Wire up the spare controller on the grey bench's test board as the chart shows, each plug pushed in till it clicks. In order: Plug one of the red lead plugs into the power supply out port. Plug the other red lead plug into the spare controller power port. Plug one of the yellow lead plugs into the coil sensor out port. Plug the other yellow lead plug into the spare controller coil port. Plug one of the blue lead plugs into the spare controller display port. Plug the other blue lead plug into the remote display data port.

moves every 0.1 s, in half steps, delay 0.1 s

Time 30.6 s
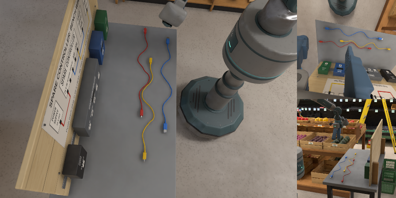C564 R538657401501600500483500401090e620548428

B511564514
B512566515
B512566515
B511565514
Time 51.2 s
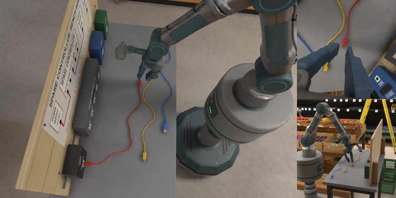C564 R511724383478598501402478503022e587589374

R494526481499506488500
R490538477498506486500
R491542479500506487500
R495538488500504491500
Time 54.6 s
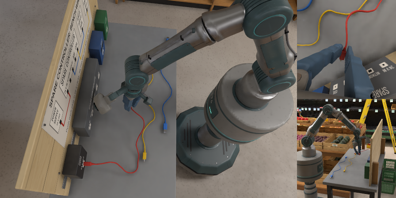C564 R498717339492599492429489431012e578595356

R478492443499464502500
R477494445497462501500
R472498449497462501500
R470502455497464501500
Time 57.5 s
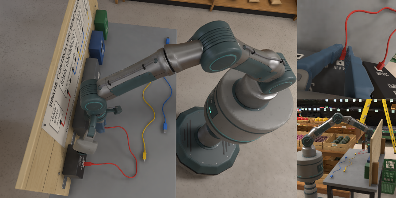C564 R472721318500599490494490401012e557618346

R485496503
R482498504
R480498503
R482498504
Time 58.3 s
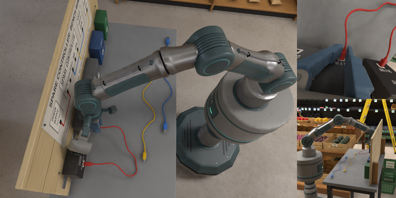C564 R469721318501599490494490401012e554622346

R505498503
hold
hold
R505496503500500500513
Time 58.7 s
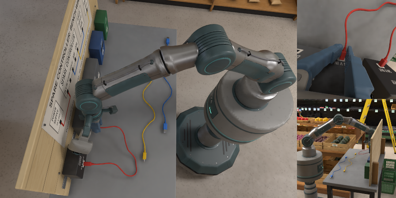C564 R469721318500599489494489401012e555620346

hold
hold
hold
hold
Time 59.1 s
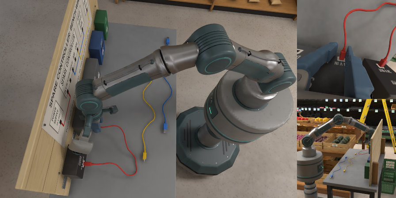C564 R469721318500599490494490401025e556620346

hold
R502474501
R507454504500502500497
R532450517499514502500
R556462536497526501500
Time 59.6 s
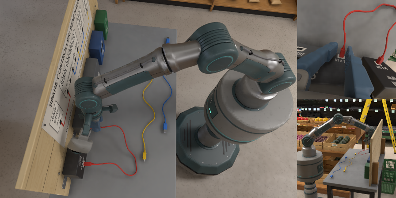C564 R470715319500599490492490401022e559614348

R563472556497532501500
R557488568497536501500
R550498576497536501500
R545502582498536499500
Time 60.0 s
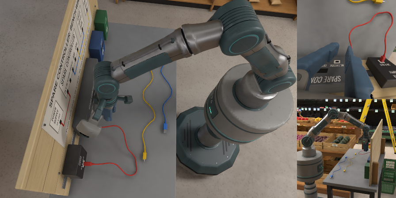C564 R482711329496599488471487405022e568603353

R543504586498536499500
R543504586499534502500
R544504584499534502500
R544504584499536502500
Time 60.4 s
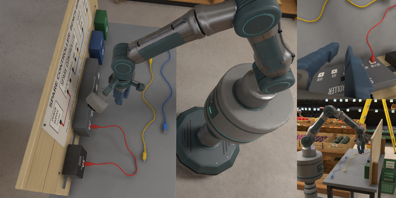C564 R492712350491599488444485419022e578594364

R541506585500536500500
R542508583500536500500
R542510583499536502500
R544510584499534502500
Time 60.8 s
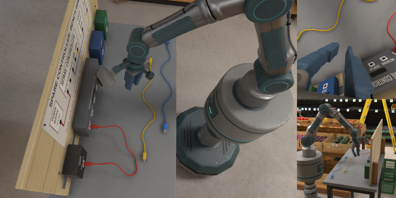C564 R500714366488599489426483435022e583591369

R544512584499534502500
R541514585501536503500
R542514583502536501500
R542514583502536501500
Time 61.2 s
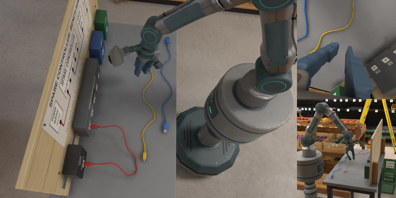C564 R509717385483598491412481457022e588588377

R542516583501536503500
R543516581501536503500
R540516579502534501500
R536514573502530501500
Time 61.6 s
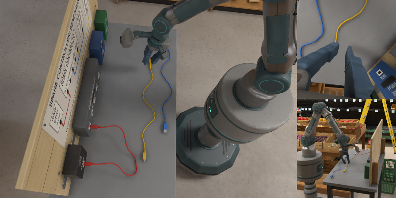C564 R519721405479598497403479487022e592587385

R529512556502524501500
R521506538502516501500
R510502519502508501500
hold
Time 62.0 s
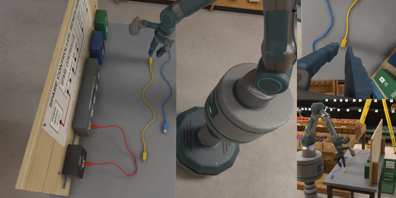C564 R524724417478598500402478502022e593588389

hold
hold
hold
hold
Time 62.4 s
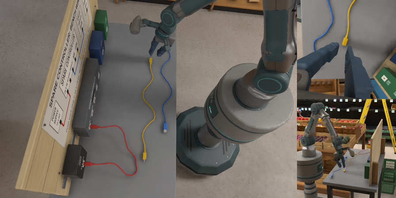C564 R524724417478598501402478503022e593588389

R502496496
R501498494
hold
hold
hold
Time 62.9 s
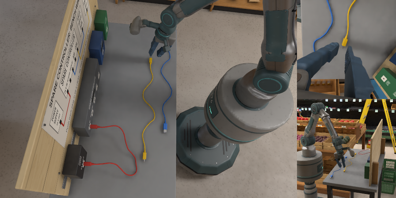C564 R524724416478598501402478502022e593588389

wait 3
R499512488500502500500
R496528478
R492540473500502500500
R491542475500502500500
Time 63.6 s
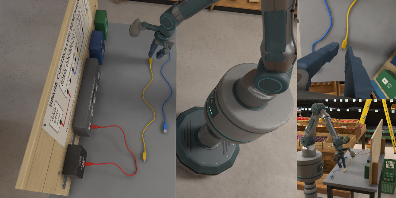C564 R523727414478598501402478503022e591589389

R492536485500502500500
R496526495
R498520499
R498514499
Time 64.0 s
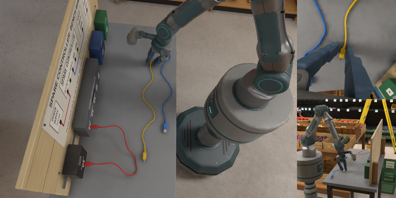C564 R521736411479598501402479505022e584593389

R501508498
hold
R499504497502500501478
hold
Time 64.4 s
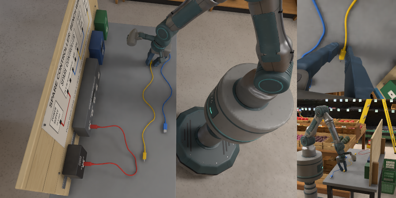C564 R521737411479598501402479505022e583594390

hold
R501502498499500502500
R501502498
hold
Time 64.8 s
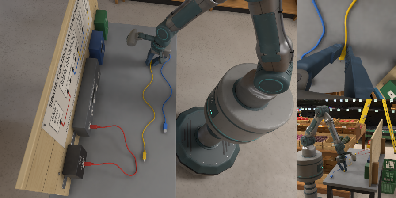C564 R521737411479598501402478504013e583594390

hold
hold
R501478498
R499456502500498500500
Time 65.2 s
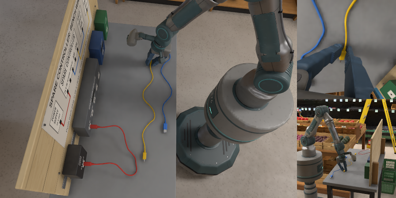C564 R521736411478598501402478505013e584593390

R496442512500486500500
R490444524501474498500
R485456533501468498500
R484470535501466498500
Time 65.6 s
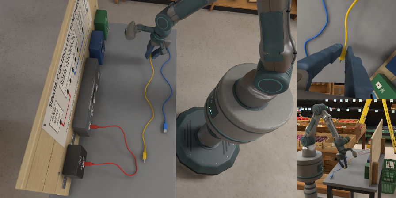C564 R519726415479598499403479491013e589590389

R482476534501464498500
R481476535501464498500
R483476536501464498500
R484476535501464498500
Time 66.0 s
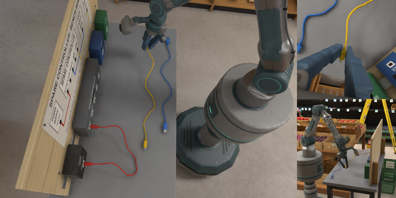C564 R515721423482598493408481465013e588592393

R481478533501464498500
R479480532501464498500
R475486530501464498500
R472488528503464499500
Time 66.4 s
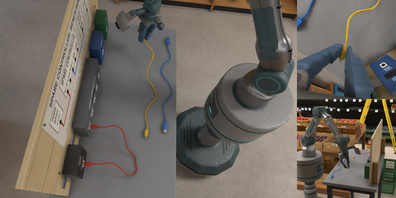C564 R509717431486598489424482438013e584596399

R470492527503464499500
R467494524500464500500
R464498522500464500500
R462500521503464499500
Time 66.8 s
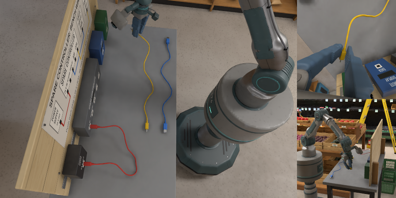C564 R502716437490599486444483419013e578603403

R462502516503464499500
R461504514503464499500
R460506511502464501500
R461508509502464501500
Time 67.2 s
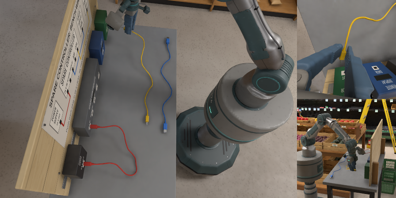C564 R494717440495599485466484407013e572610406

R461510505503466499500
R463512501503468499500
R471510499502474501500
R482504500502484501500
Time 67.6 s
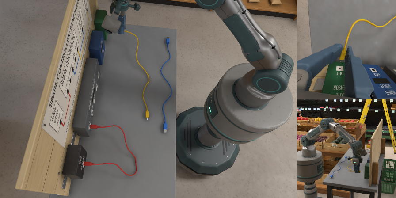C564 R485720442499599486490486402013e564619408

R494498499502492501500
R499498497
hold
hold
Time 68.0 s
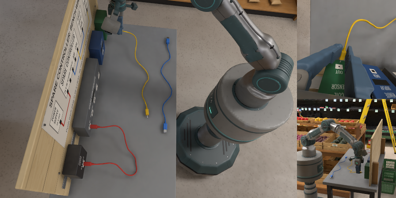C564 R483721442500599486496486401013e562622408

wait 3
R493498496
R484498496498500499500
R483498498
R487498500
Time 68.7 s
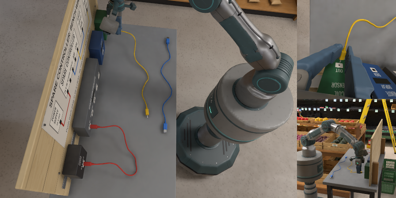C564 R481721442500599486496486401013e561624408

R488496498
R488496498
R488498498
R485498499
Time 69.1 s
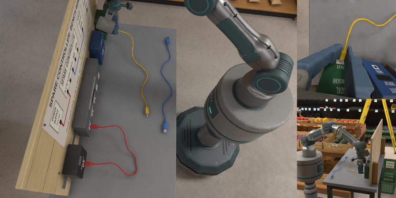C564 R478721442500599485496485401013e558629409

R482498500
R480498499
R482498500
hold
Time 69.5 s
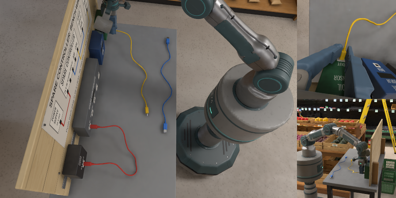C564 R475721442501599485495485401013e556633409

R494498499
R498498499
R501498498
R504498497
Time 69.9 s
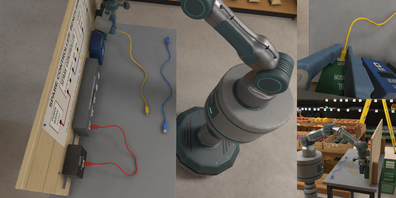C564 R475721442500599485496485401013e557632409

hold
R504496497
hold
hold
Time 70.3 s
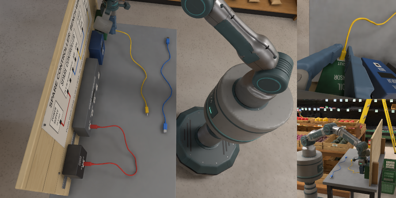C564 R475721442500599486496486401013e557631409

hold
R504496497500500500512
hold
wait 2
R503498499
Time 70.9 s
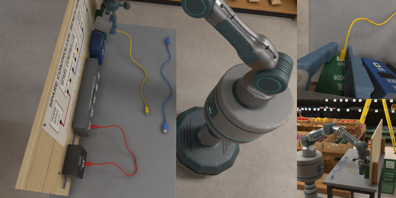C564 R476721442500599485496485401025e557630409

hold
hold
R503474499
R507452495502498501497
R529448479500486500500
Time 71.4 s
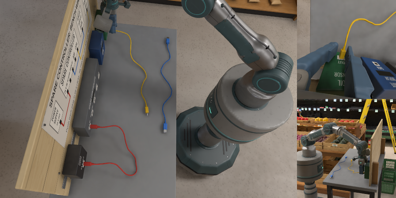C564 R476716442500599486496486401025e558628408

R551462459498472499500
R555476447498466499500
R549488437498464499500
R540496428498462499500
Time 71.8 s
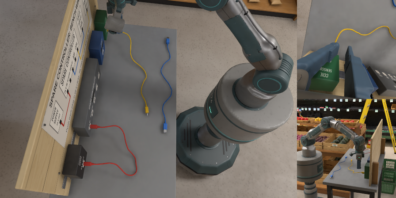C564 R486711431503599485520485403022e565614402

R533500425498462499500
R531502424498462499500
R533504425499464497500
R532502422499464497500
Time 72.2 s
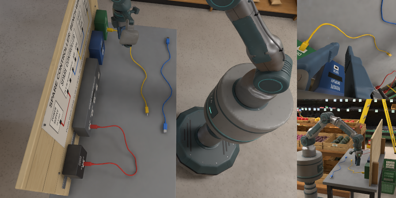C564 R492712417507599486544484411022e568608395

R532502422496462498500
R531504424496464498500
R530506425499464497500
R531508424499464497500
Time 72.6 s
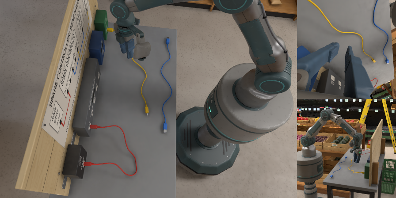C564 R500713399513598488569483430022e571602385

R531508424498464499500
R530508425498462499500
R530508425499462497500
R530512425499464497500
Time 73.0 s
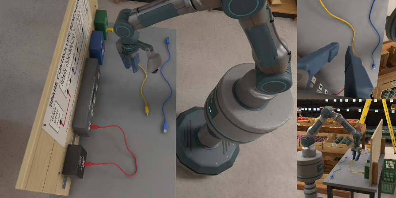C564 R505715384516598491584482449022e573599378

R530512425498464499500
R532512426496464498500
R532514426499464497500
R529514427499464497500
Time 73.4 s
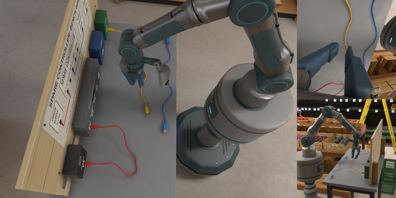C564 R513719366520598496595480478022e575596367

R529514427499464497500
R528514429498464499500
R527514435498466499500
R522508450498474499500
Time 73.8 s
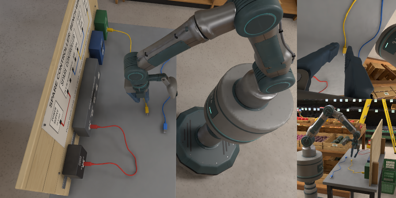C564 R518722352521598501598479502022e576596361

R515506467498484499500
R508502484498492499500
hold
hold
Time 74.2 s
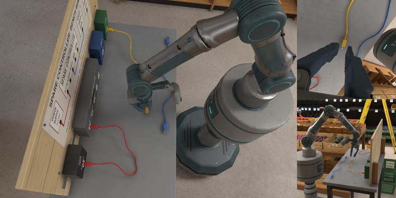C564 R520724346522598503597478513022e576596356

hold
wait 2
R503496504
hold
hold
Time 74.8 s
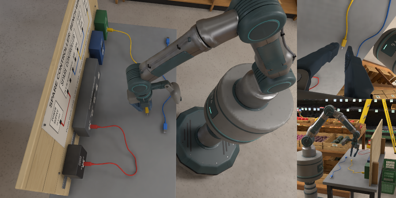C564 R520724346522598503597478513022e576596356

hold
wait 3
R503514511
R503530520
R503540524
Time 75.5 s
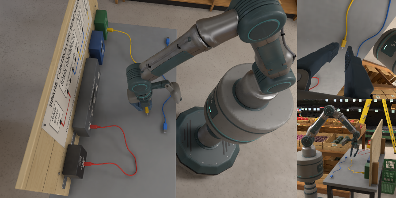C564 R521725347522598503597478513022e575597357

R505544521
R507538513
R509528505
R506518501
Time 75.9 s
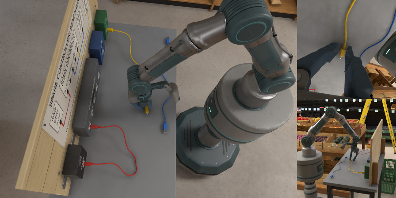C564 R521735351522598502597478513022e570601358

R504514500
R504508502
hold
R504504502501500498479
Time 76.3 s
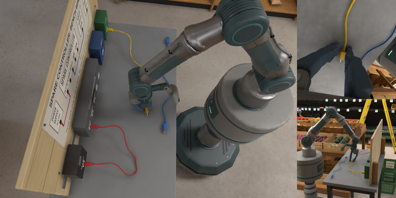C564 R522737351521598503597479513021e570601358

hold
hold
hold
hold
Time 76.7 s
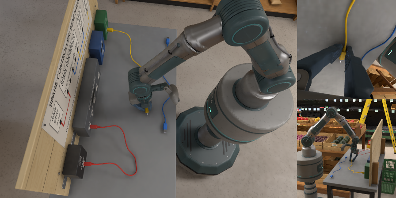C564 R522737351522598503597478513013e569602358

hold
R505480503
R503456504500502500500
R494442508499514502500
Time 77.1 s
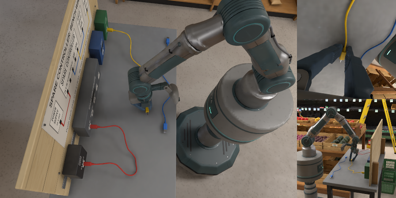C564 R522733352522598503597478512013e572599358

R484448517499526502500
R477462522500534500500
R474476525500536500500
R475482523501538503500
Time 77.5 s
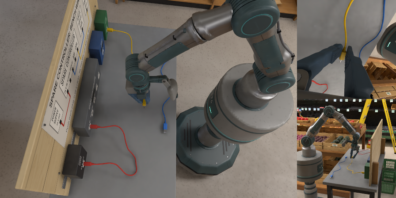C564 R517725356521598498597479489013e574598362

R475482523501538503500
R475482523501536503500
R474484525501536503500
R474484525501536503500
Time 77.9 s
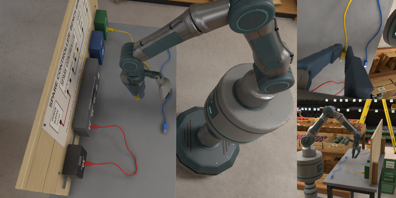C564 R511722361518598493590481462013e573598366

R474484525501536503500
R472486524501538503500
R474488525501538503500
R474488525501536503500
